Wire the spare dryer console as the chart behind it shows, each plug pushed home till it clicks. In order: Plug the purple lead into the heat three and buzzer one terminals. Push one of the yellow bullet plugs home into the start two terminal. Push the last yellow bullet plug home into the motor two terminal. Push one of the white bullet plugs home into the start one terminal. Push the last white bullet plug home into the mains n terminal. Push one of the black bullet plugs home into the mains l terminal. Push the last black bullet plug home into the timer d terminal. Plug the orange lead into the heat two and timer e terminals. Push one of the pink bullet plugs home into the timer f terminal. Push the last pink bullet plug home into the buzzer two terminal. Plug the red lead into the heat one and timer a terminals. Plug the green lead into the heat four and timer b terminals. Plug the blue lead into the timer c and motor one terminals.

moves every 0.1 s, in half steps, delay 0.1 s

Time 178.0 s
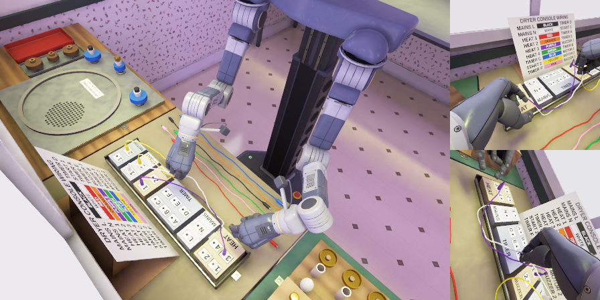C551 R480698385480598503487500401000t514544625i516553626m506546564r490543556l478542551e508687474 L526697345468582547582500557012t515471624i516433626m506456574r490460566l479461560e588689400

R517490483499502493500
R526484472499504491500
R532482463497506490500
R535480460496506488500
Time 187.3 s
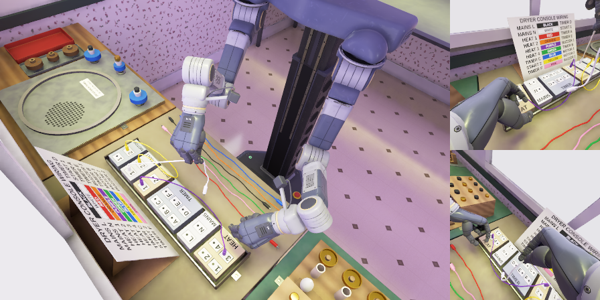C551 R496659371519598491461499408000t505545624i519541622m506546563r490543556l478542551e508666451 L526697345468582547582500557012t515471624i516433626m506456574r490460566l479461560e588689400

hold
hold
hold
hold
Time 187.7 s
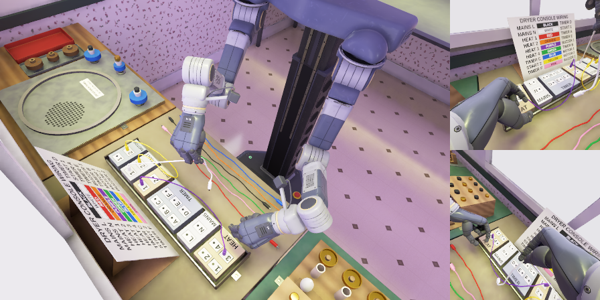C551 R496659371519598491461499408000t505545624i519541622m506546563r490543556l478542551e508666451 L526697345468582547582500557012t515471624i516433626m506456574r490460566l479461560e588689400

hold
hold
hold
hold
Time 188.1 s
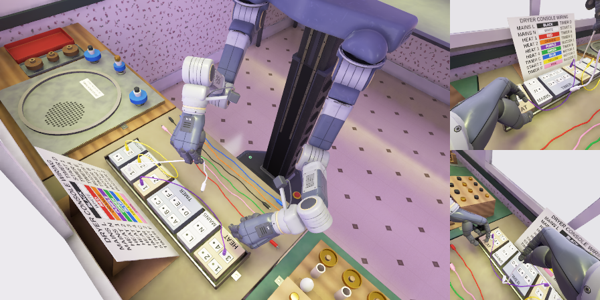C551 R496659371519598491461499408000t505545624i519541622m506546563r490543556l478542551e508666451 L526697345468582547582500557012t515471624i516433626m506456574r490460566l479461560e588689400

hold
hold
hold
hold
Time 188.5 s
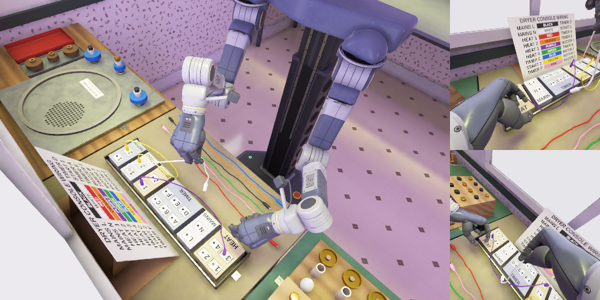C551 R496659371519598491461499408000t505545624i519541622m506546563r490543556l478542551e508666451 L526697345468582547582500557012t515471624i516433626m506456574r490460566l479461560e588689400

hold
hold
hold
hold
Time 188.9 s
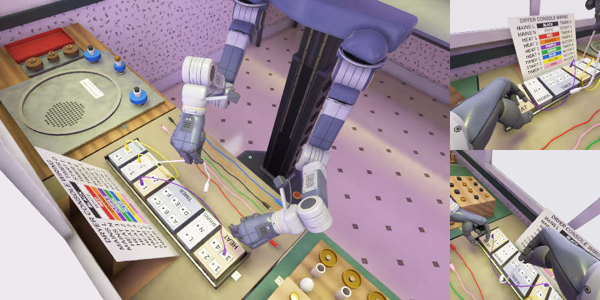C551 R496659371519598491461499408000t505545624i519541622m506546563r490543556l478542551e508666451 L526697345468582547582500557012t515471624i516433626m506456574r490460566l479461560e588689400

hold
hold
hold
hold
R507492499
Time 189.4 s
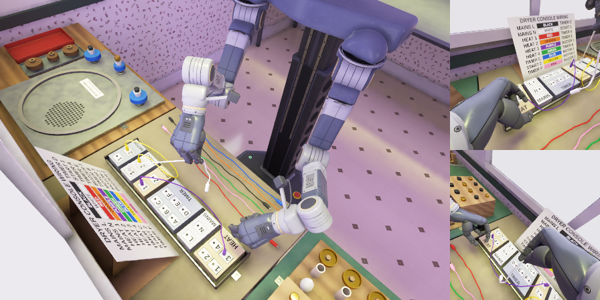C551 R496659371519598491461499408000t505545624i519541622m506546563r490543556l478542551e508666451 L526697345468582547582500557012t515471624i516433626m506456574r490460566l479461560e588689400

R504492501
R500494506
R496498509
R494500509
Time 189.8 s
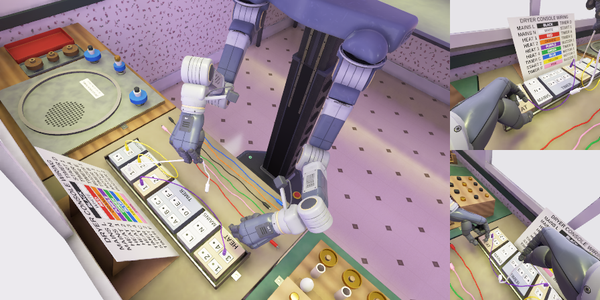C551 R495659372519598491461499408000t506545624i519541622m506546563r490543556l478542551e507666452 L526697345468582547582500557012t515471624i516433626m506456574r490460566l479461560e588689400

R492502510
R489502511500500500500
R489502511
R490502509t509514496 L499498502
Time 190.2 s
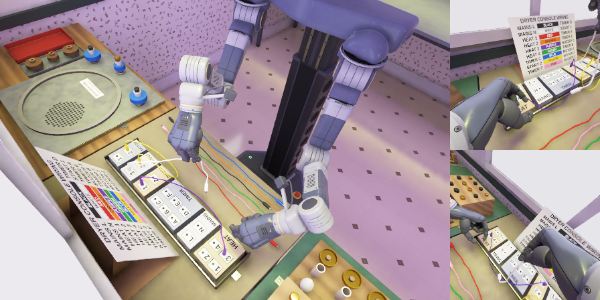C551 R493660373519598491462499408000t507546624i519541622m506546563r490543556l478542551e507667453 L526697345467582547582500557012t515471624i516433626m506456574r490460566l479461560e588689400

R493502508
R495500507
R498500506
hold
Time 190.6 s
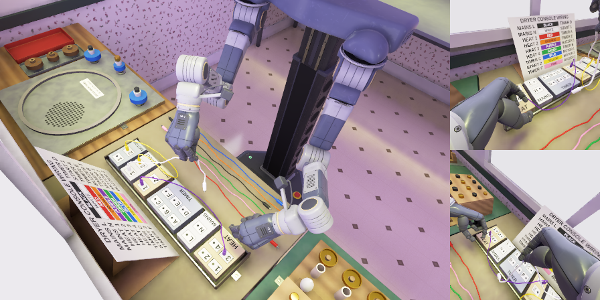C551 R492661374519598491462499408000t507547624i519542622m506546563r490543556l478542551e506668453 L526697345468582547582500557012t515471624i516433626m506456574r490460566l479461560e588689400

hold
R499498502
hold
hold
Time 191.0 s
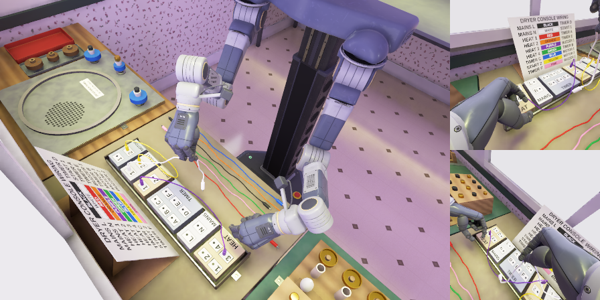C551 R491661374519598491461499408000t507547624i519542622m506546563r490543556l478542551e506668453 L526697345468582547582500557012t515471624i516433626m506456574r490460566l479461560e588689400

hold
hold
hold
R500498504
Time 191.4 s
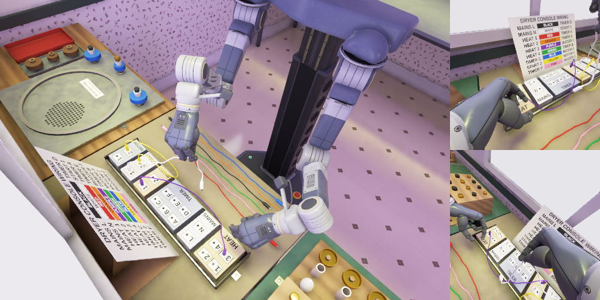C551 R491661374519598491461499408000t507547624i519542622m506546563r490543556l478542551e506668453 L526697345468582547582500557012t515471624i516433626m506456574r490460566l479461560e588689400

hold
hold
R499498504
hold
